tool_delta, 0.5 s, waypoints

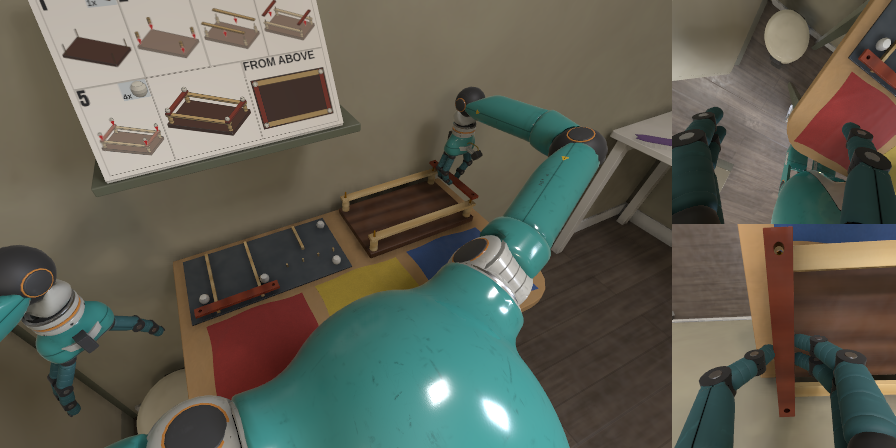R 335 616 837, 1 100 0, -91 1 -41, 17, tips 0 -17 145, 12 17 146, -12 16 146. L -375 535 239, 0 100 1, 60 -1 80, 126, tips 0 75 145, 12 -74 147, -12 -74 147. Base. Camera 719, -2 69 72, 100 3 0

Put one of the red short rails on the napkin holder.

R500501510500500500485t500516493i500488496m500488496 L500500500 B500500500
